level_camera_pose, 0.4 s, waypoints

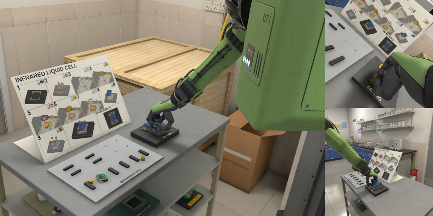R 31 613 1112, 0 100 0, -91 0 41, 6, tips 19 32 106, 18 62 108, 7 44 69, -10 42 62. Base. Camera 658, 3 42 91, 100 -7 0
R508653528500600500409500541006t500500500i500500500m500500500r500500500 B500500500

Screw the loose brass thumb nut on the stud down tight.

R508653528500600500409500541003t487502500i511498500m500500499r500500499 B500500499
